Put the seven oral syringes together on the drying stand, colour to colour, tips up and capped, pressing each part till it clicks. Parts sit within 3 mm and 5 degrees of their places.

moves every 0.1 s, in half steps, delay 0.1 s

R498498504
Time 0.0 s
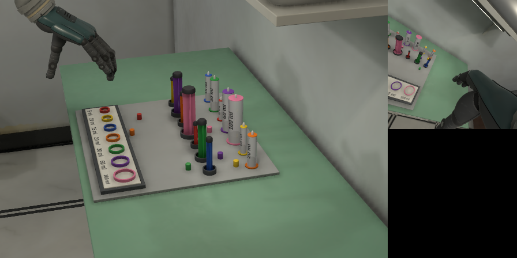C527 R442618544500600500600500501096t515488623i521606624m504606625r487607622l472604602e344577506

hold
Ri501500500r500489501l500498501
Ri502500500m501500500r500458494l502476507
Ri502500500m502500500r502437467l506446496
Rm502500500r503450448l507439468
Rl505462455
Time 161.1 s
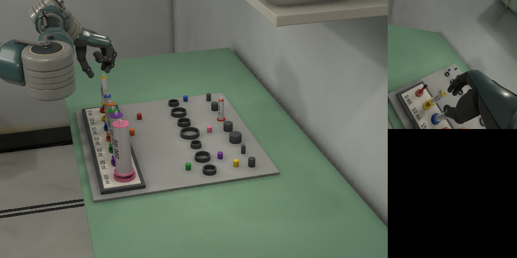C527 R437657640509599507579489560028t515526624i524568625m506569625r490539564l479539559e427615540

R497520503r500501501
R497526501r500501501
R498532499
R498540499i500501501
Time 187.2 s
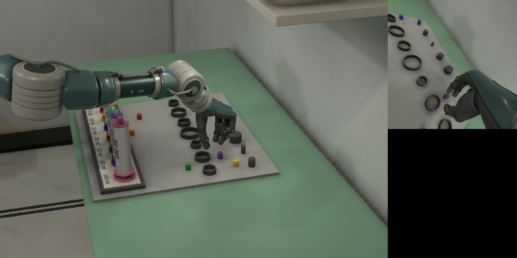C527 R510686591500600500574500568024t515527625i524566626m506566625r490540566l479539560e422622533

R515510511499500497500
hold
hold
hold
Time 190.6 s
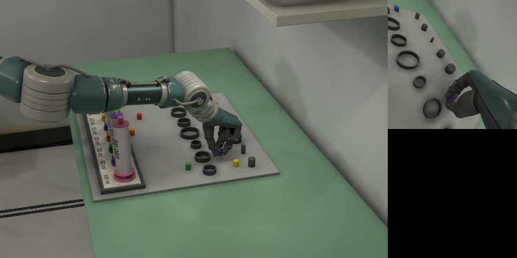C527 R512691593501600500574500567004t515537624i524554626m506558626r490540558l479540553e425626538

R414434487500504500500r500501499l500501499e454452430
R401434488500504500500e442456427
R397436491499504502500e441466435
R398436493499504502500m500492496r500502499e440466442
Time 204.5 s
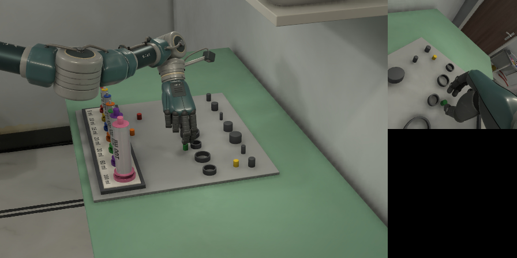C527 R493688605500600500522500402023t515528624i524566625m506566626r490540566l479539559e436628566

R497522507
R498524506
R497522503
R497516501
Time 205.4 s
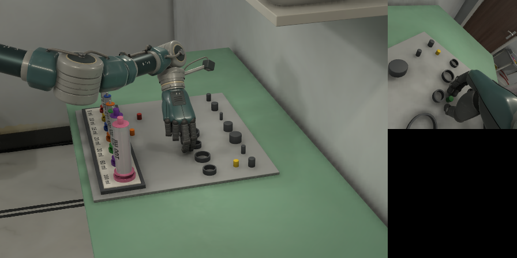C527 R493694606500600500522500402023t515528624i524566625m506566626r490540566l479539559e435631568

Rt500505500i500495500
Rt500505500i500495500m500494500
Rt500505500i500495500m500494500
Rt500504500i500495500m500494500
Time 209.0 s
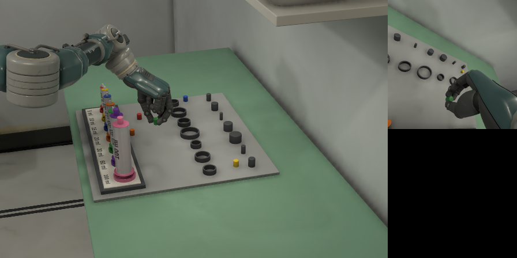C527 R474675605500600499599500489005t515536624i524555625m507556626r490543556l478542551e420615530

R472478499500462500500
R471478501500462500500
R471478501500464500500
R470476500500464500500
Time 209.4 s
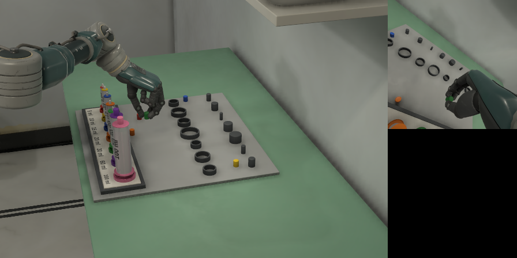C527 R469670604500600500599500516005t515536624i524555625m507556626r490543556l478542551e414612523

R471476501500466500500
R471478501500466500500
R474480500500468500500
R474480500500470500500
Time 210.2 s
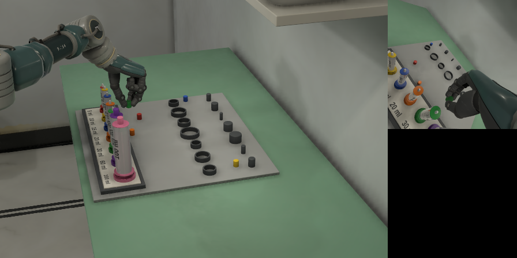C527 R459662604501600500582499558005t515536624i524555625m507556626r490543556l478542551e404609514

R486490503500496500500
R488492502e492490494
R491494501
R493494501
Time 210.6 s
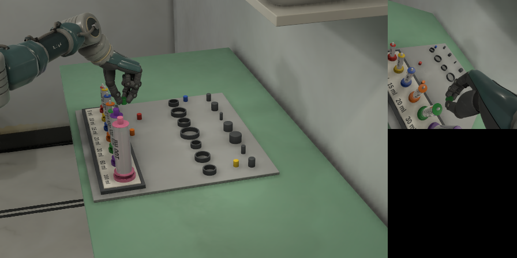C527 R456660603501600500579499561005t515536624i524555625m507556626r490543556l478542551e402608513

hold
hold
hold
R489500500e494494498
R482500497t499512496i499496499
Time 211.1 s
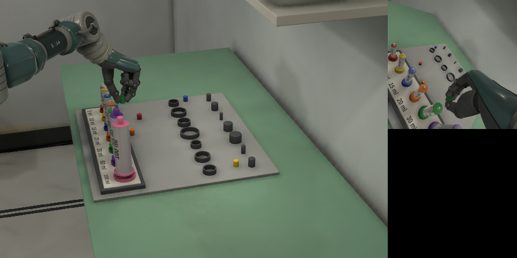C527 R455659603501600500579499561005t515536624i524555625m507556626r490543556l478542551e402607513

R472500494
R470504494
R477502497
R486504498
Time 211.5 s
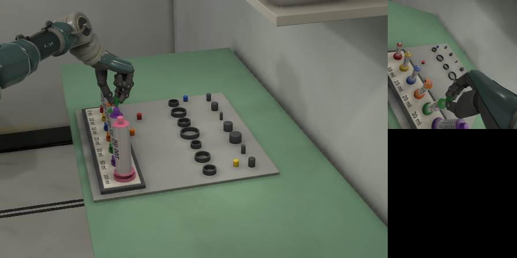C527 R451660602501600500579499561005t514536624i524555625m507557626r490543556l478542551e399606511

R493508501
R497514501
R499514502
R499512502
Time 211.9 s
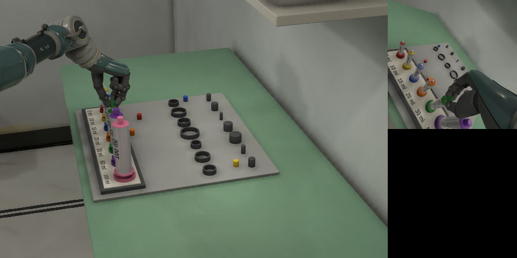C527 R449661602501600500579499561005t514536624i524555625m507557626r490543556l478542551e398607510

R497506503
Rt500512496m499492496
hold
hold
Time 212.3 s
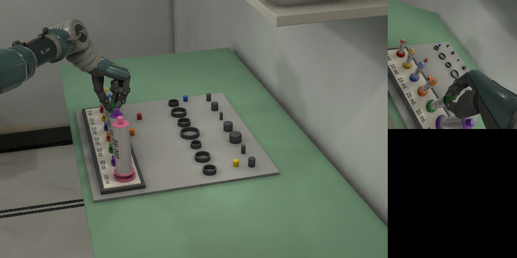C527 R449663602501600500579499561005t514536624i524555625m507557626r490543556l478542551e398608511

R499500502t500506498i500498499m500496498
Rt499500500i500499500m501500500
Rt500499500i500501500m500501500
Rt500499500i500502500m500502500
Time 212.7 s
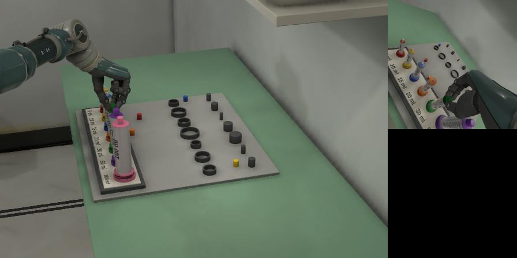C527 R449663602501600500579499561006t514535624i524556625m507557626r490543556l478542551e398608511

Rt500498500i500503500m500502500
R497498501t500497500i500503500m500503500
R497484501504500495500t500492500i500509500m500509500r500498503l501498502
R494468498507500490500t501495500m500507499r500497504l501497503
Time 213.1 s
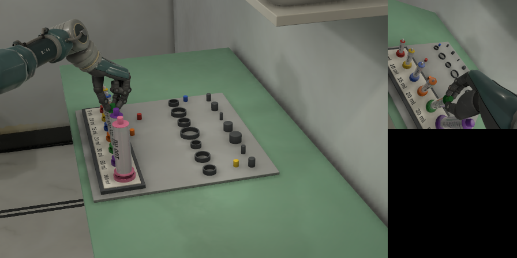C527 R449663601501600500579499561012t514533625i524559626m507560626r490543556l478542551e398608510

R487470486510500487500i500505500r500498506l500498505
R481482474510500487500
R484496476m499500500l500500502
R490502487502500496500r500500502l501500502
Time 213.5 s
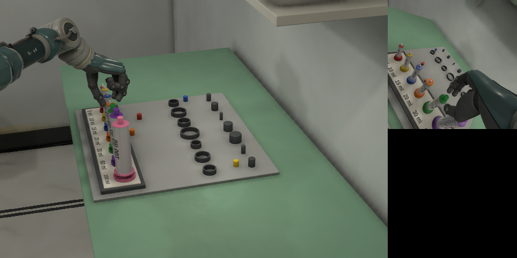C527 R448658599509599506579489561024t515528625i524566625m507567625r490540562l478539556e389609506

R496508498r500500502
R497514501500500500500r500500502
R497522501r500500502l500500502
R496526500r500500502
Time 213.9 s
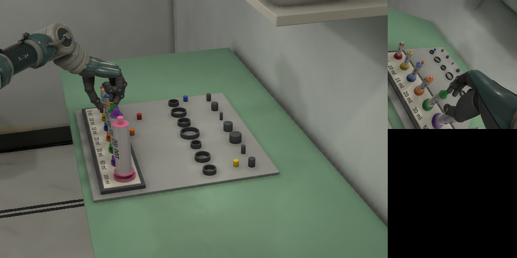C527 R447660597510599507578488561024t515528625i524566625m506567625r490540564l479539558e386610505

R496530498
R496540498
R497540497i500501501
hold
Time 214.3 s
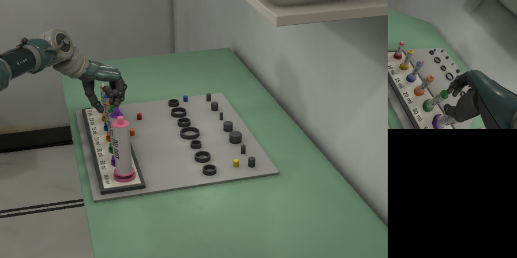C527 R447661597513599509578484561023t515528625i524565624m506567625r490540566l479539559e386611504

Ri500502502
hold
R497534497
R497518497492506508500
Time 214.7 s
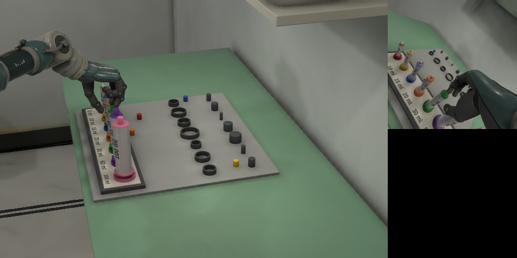C527 R447661597513599510578483561023t515528625i524565624m506567625r490540566l479539559e385611504

R499496497492510509500i500502502
R501472503492510508500i500501502e515480506
R507452509493510506500e524472510
R514458532496512505500i500498499e551474524
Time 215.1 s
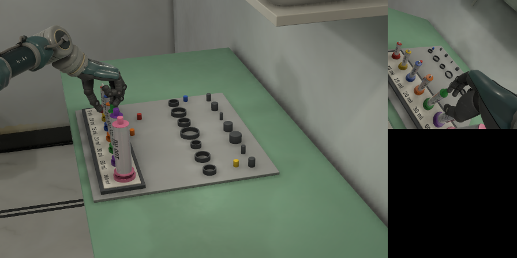C527 R447659596510599507581488557025t515528625i524568626m506567625r490540566l479539559e386610505

R525484554497514503500
R539512576497512503500
R547528588498512504500
R549536593498514504500
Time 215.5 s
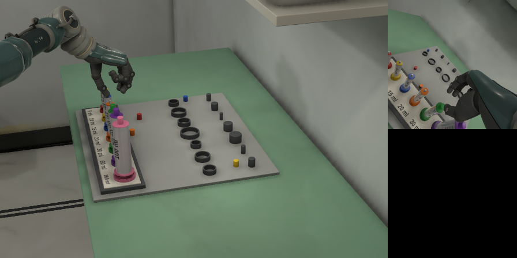C527 R452655605508600504586491550024t515528625i524566626m506567625r490540566l479539559e401606513

R547538592499514502500e592512585
R546540590499514502500e581512594
R546540590499514502500
R548540590497514503500
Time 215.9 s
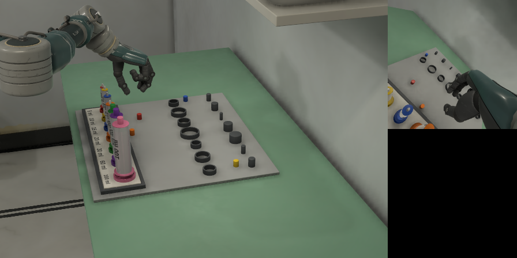C527 R463663624505600503591494542024t515528625i524566626m506567625r490540566l479539559e421608531

R550536591497514501500
R549540593499512502500
R548540590499512502500e538522604
R548540590499512502500
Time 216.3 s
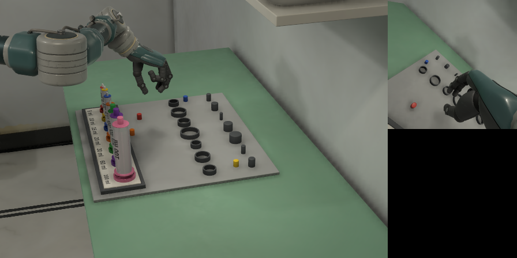C527 R473671642503600501594497533024t515528625i524566626m506567625r490540566l479539559e433614552

R548540590499512502500
R548542590499510502500
R551540589500510500500
R548538586e501526609
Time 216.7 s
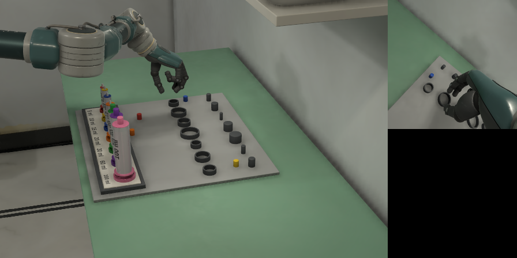C527 R484680660500600500597500525024t515528625i524566626m506567625r490540566l479539559e438619574

R542534579500504500500e492530599
R533524560e488536578
R522518540e488534554
R512508518
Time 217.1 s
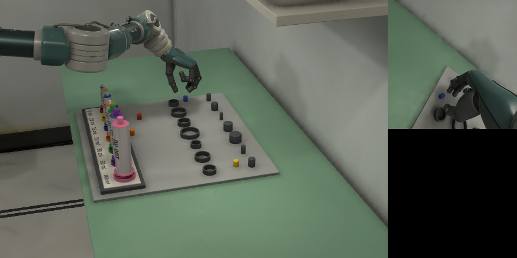C527 R492687676499600499598501522024t515528625i524566626m506567625r490540566l479539559e437625594

hold
hold
hold
hold
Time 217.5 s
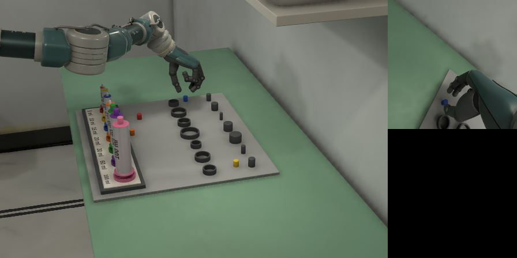C527 R494688679500600500598500522024t515528625i524566626m506567625r490540566l479539559e436627597

hold
R499500497
hold
hold
hold
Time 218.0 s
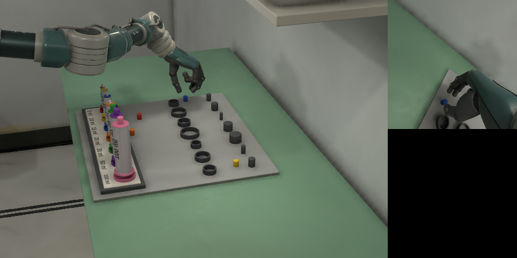C527 R494688678500600500598500522024t515528625i524566626m506567625r490540566l479539559e436627597

R497506501
R496514500e495520502
R496522500e492530503
R496524500e492530503
R497522501
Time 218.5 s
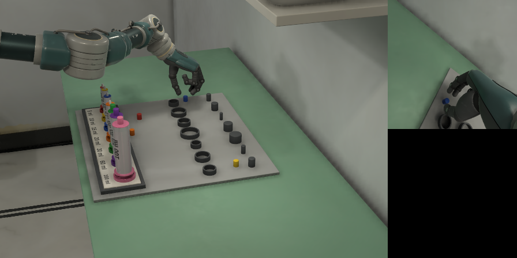C527 R494691678500600500598500522024t515528625i524566626m506567625r490540566l479539559e436630597

R497518501
R498510499
hold
hold
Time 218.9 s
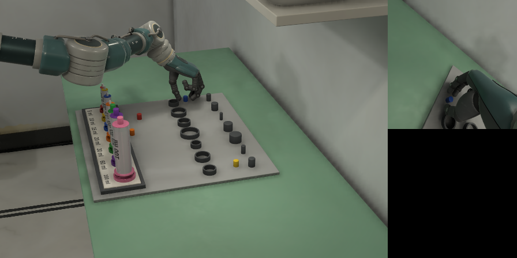C527 R494695678500600500598500522024t515528625i524566626m506567625r490540566l479539559e435633598

Rt500503500i500497500m500497500
Rt500505500i500495500m500495500
Rt500505500i500494500m500495500
Rt500505500i500494500m500495500
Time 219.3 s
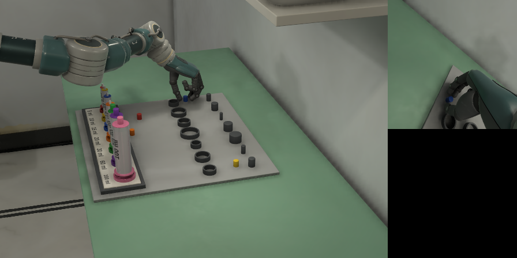C527 R494695678500600500598500522017t515531625i524562626m506563625r490540566l479539559e435633598

Rt500505500i500494500m500495500
Rt500505500i500494500m500495500
Rt500505500i500494500m500495500
Rt500503499i499498499m500499499
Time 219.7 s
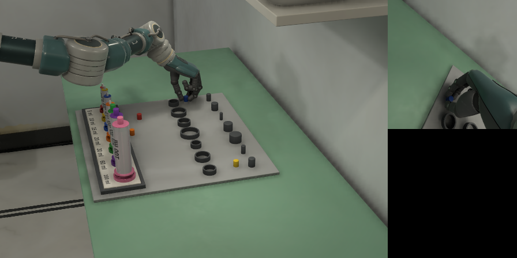C527 R494694678500600500598500522007t515535625i524556626m506558626r490540566l479539559e435633598

Rt500507497i499497498m500498498r500500499l500500499
Rt501512495i498496497m500496497r500500497l501500497
Rt501513496i499494498m500495498
Rt501511496r500500497l501501497
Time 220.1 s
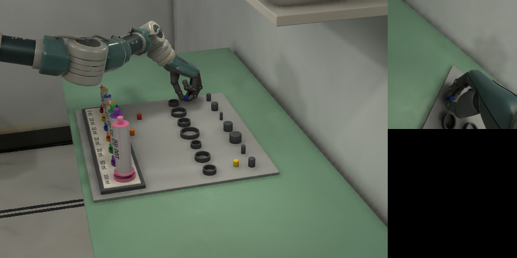C527 R494694678500600500598500522005t515537624i524556625m506558625r490540564l479539558e435633598

Rt501510497m500494498r500500497l501501497
hold
Rm500493497r500500497l500500498
R497496501
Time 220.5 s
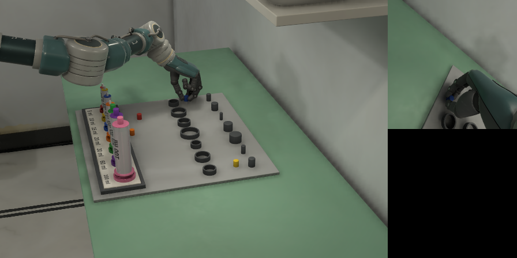C527 R494694678500600500598500522004t515537624i524555626m506558626r490540561l479540554e435633598

R493482497501494498500r500501497l500500498
R486466487501488498500
R468456464500484500500
R447454447500482500500t502510497r499501498l500501499
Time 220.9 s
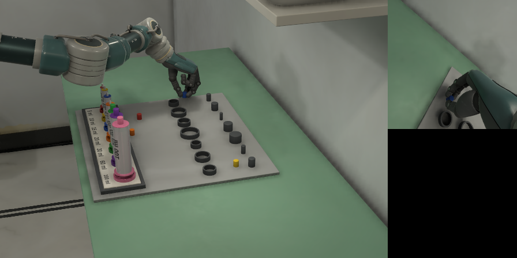C527 R492690677501600500596499527004t515537624i524555626m506558625r490541558l479540552e436632594

R433454432500480500500
R429456428500480500500e501476398
R427458427499480502500e494472402
R426460429499480502500r500501499l500501499
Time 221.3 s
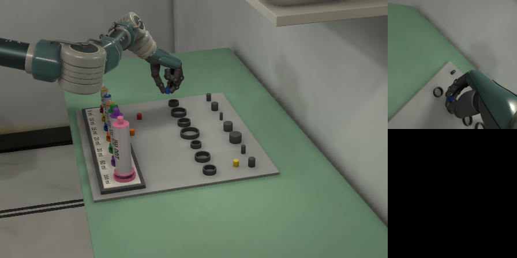C527 R479681663501600500592499540004t516537624i524555626m506557625r490542556l478541551e437628575

R426458429499480502500
R426458429499480502500
R426458429497480501500
R426458429497482501500e467470414
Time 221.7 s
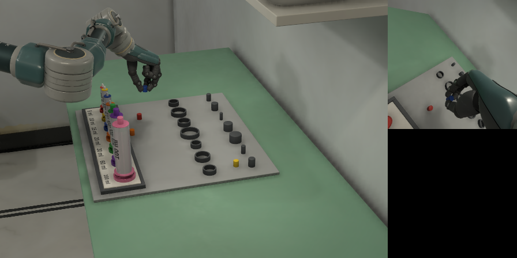C527 R464673649501600500585499552004t516537624i524555626m506557625r490543556l478542550e433623555

R431460433499484502500e463472419
R437464440499488502500e463476430
R450474454499492502500e468482443
R467482470
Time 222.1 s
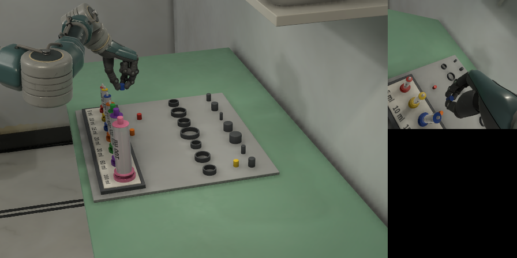C527 R451665635501600500580499560004t516537624i524555626m506557625r490543556l478542550e426618539

R484490487
R493496497
hold
hold
hold
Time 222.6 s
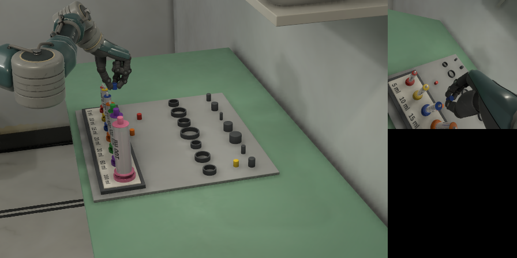C527 R448663632500600500579500561004t516537624i524555626m506557625r490543556l478542550e423616534

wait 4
R490500502
R484500502
R478500499
R475502498
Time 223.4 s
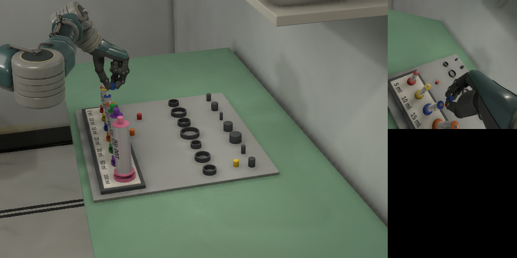C527 R446663632500600500579500561004t516537624i524555626m506557625r490543556l478542550e423616534

R478504499
R487506501
R495510502
R497512501
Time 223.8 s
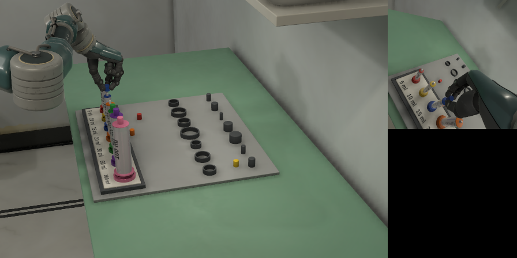C527 R443664632500600500579500561004t516537624i524555626m506557625r490543556l478542550e423617534

R497514501
R497512501
hold
hold
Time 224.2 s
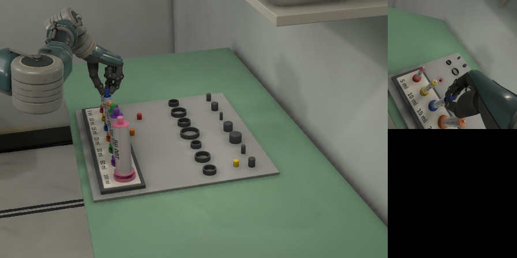C527 R443667632500600500579500561004t516537624i524555626m506557625r490543556l478542550e423619534

hold
R499500502t501505498i499497499m500497498
R499502502t500501500i500499500m500499500
Rt500499500i500501500m500501500
Rt500499500i500502500m500502500
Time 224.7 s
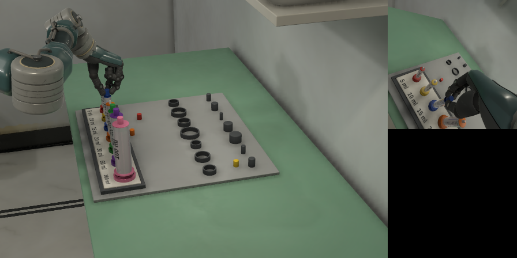C527 R443667632500600500579500561006t516536624i524555626m507558625r490543556l478542550e422619534

Rt500498500i500503500m500503500
R497498503501500498500t500498500i500503500m500503500
R497482503505500493500t500493500i500509500m500507500r500499504l500499503
R494466498509500489500t500494500
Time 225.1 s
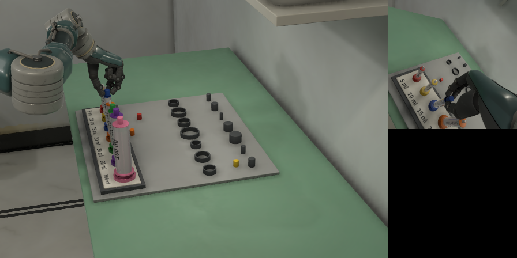C527 R443667632500600500579500561011t515533625i525558626m507561625r490543556l478542550e422619533

R489468484510500487500i499506500m500504500r500498507l501498506
R483482473510500487500r500499504l501499503
R485494474r500500504
R491502485r500500502l500500502
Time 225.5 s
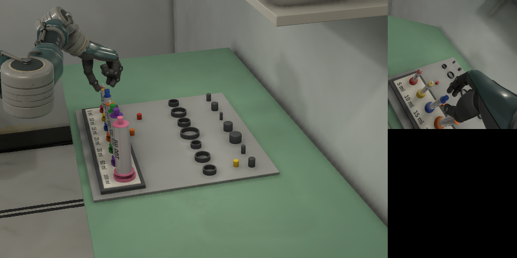C527 R442662629509599507579489561023t515528624i524566626m507566625r490541562l479540556e418619528

R496508498r500500502
R499516502r500500502
R497522501l500500502
R496526498e493510495
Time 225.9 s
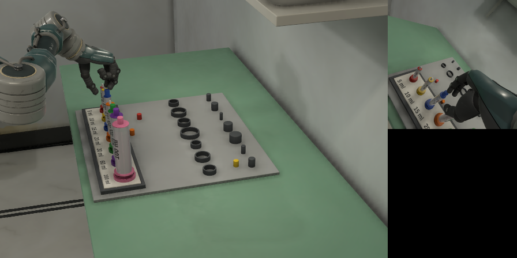C527 R441663627510599507579488561024t515528624i524566626m507566625r490541565l478540558e415620525

R494530498r500499501e493510495
R496538498
R496538498i500499500
hold
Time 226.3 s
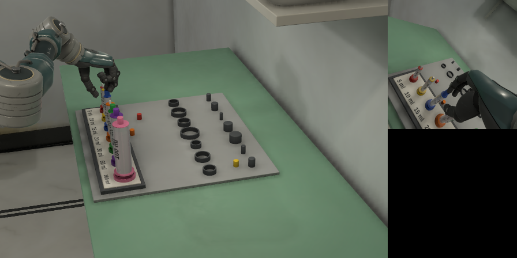C527 R441665627513599510578484561024t515528624i524566625m507566625r490540566l478540559e414621524

hold
Ri500499502
R497532497
R497516497
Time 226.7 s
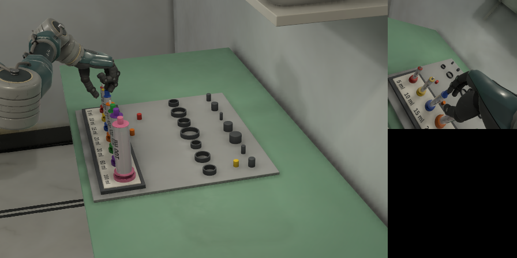C527 R441665627513599511578483560024t515528624i524566625m507566625r490540566l478540559e414622524

R497498497490498509500
R500476500491496507500
R507458499493496506500i500498500
R524464489497496503500
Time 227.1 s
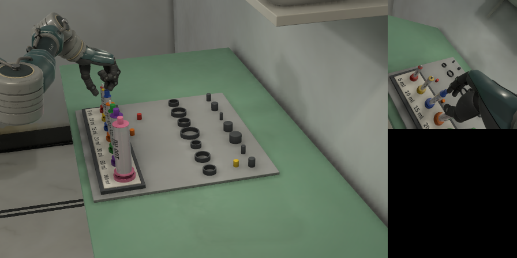C527 R441662626509599507578488562024t515528624i524566626m507566625r490540566l478540559e415620524

R545488476497494503500i500500499
R570512463497494503500e476492479
R586522457497494503500e478496480
R593524455497496501500e486496487
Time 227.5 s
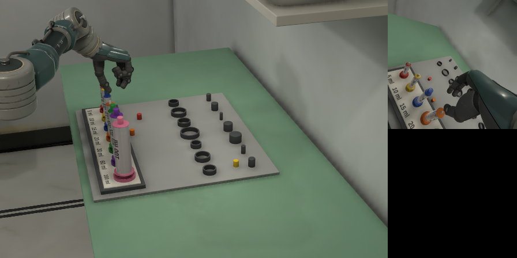C527 R452660620507600505575492565023t515528624i524565625m507566625r490540566l478540559e412616521

R593524455497496501500e493502495
R592524455497494501500
R592524455497494503500
R592526455497494503500
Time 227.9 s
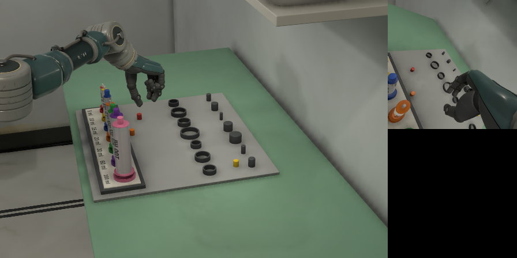C527 R471666610505600504573494568024t515528624i524566625m507566625r490540566l478540559e411616520

R593524455497494501500
R592524453497496501500
R592524455497496501500
R592524455497496501500e531514535
